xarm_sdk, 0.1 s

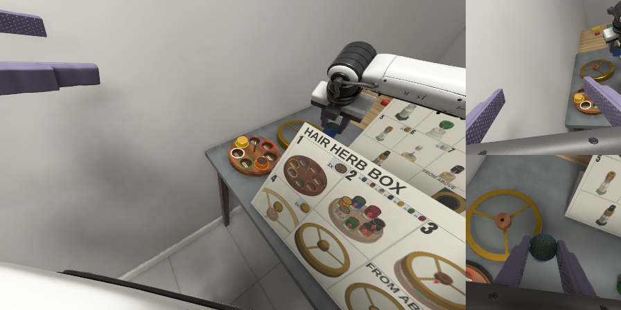R 636 -226 180, 44 -32 -84, -57 -82 1, 42. L 360 294 449, 88 -38 -29, -45 -85 -25, 128. Base. Camera 148 14 519, 66 12 -74, 18 -98 0
right.set_servo_cartesian([635.7, -225.9, 180.1, 179.0, -32.5, -34.2])
right.set_gripper_position(278)
left.set_servo_cartesian([360.0, 293.6, 449.1, -139.1, -67.3, -66.5])
left.set_gripper_position(850)
base.move(0.0, 0.0, 0.0)

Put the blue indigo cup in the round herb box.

right.set_servo_cartesian([669.3, -173.5, 177.1, 179.9, -32.6, -29.6])
right.set_gripper_position(213)
left.set_servo_cartesian([359.9, 293.7, 449.1, -139.1, -67.4, -66.7])
base.move(-0.1, 0.0, 0.0)
